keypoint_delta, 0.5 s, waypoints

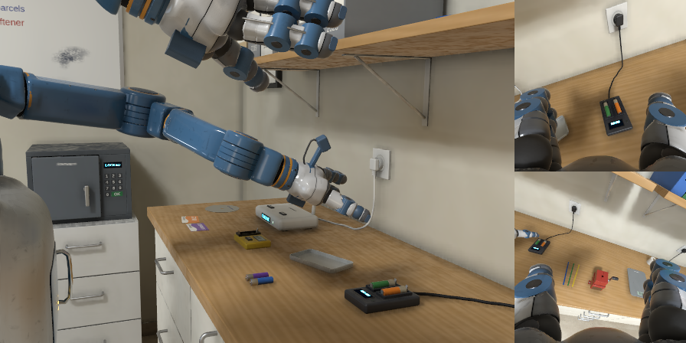R 22 -41 492, 87 41 26, 39 -27 -88, 115, tips 0 -72 116, 15 70 117, -15 70 117. L 163 181 900, 90 38 23, 16 19 -97, 115, tips 0 72 116, 15 -71 117, -15 -71 117. Camera 387, 0 15 99, 100 -1 0

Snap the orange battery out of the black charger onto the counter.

R500621500500501500500501500 L501625476508498525477509519t500500500i500500500m500500500
